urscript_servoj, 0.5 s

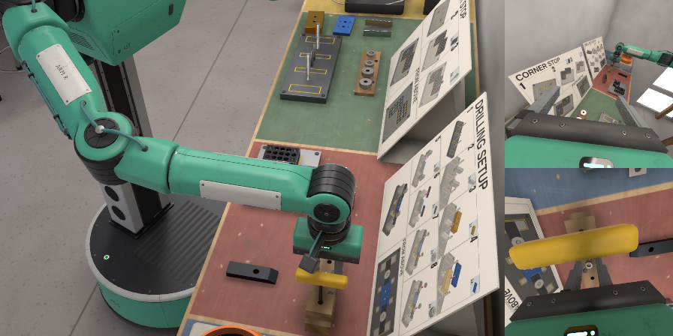R joints 75 23 -74 47 -107 88 91, 786 -265 46, 0 -1 -100, -93 -37 0, 27. L joints 5 46 42 121 -78 85 -24, 468 434 332, 66 -68 -33, -71 -70 2, 110. Torso joints 689. Base. Camera 1074 -786 886, -46 55 -69, 80 59 -7
servoj([1.3112, 0.4040, -1.2990, 0.8282, -1.8660, 1.5310, 1.5855]) # right
rq_move(192) # right
servoj([0.0932, 0.8043, 0.7310, 2.1116, -1.3619, 1.4910, -0.4160]) # left
rq_move(0) # left
set_torso([0.689])
set_base([0.000, 0.000, 0.0000])

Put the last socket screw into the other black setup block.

servoj([1.3119, 0.4022, -1.2995, 0.8257, -1.8663, 1.5320, 1.5847]) # right
rq_move(255) # right
set_base([0.000, 0.000, -0.0001])
